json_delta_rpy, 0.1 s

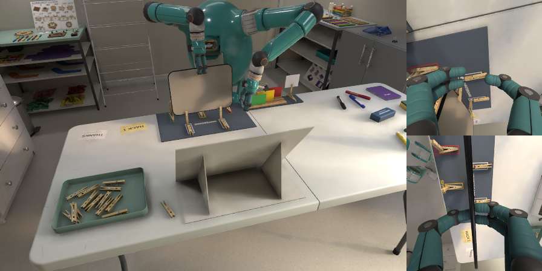R 491 137 994, 5 8 -100, 76 64 9, 1, tips 0 -11 129, 12 7 130, -12 7 131. L 432 327 830, 17 -20 -96, 89 45 6, 32, tips 0 26 129, 12 -21 130, -12 -25 131. Base. Camera 1514 667 1451, -73 -38 -57, -44 90 -3

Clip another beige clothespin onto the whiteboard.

{"right": {"position": {"x": -6.1, "y": -5.0, "z": -1.3}, "rotation": {"roll": 1.1, "pitch": -1.2, "yaw": 0.0}}, "left": {"position": {"x": 17.8, "y": -8.4, "z": -4.1}, "rotation": {"roll": 2.0, "pitch": 0.0, "yaw": -6.6}, "grip": 0.21, "middle": {"middle_x": 0.0, "middle_y": 1.2, "middle_z": 0.0}}}
